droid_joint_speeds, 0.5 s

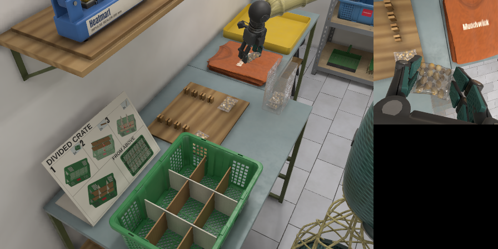R joints 120 60 55 114 87 80 78, 705 -374 263, 15 -19 -97, -46 -88 10, 64. Torso joints 713. Camera 233 889 1134, 39 -60 -70, -85 -52 -2

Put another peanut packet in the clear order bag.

[0.19, 0.43, -0.01, 0.27, 0.23, 0.14, -0.81, 0.43, 0.000]
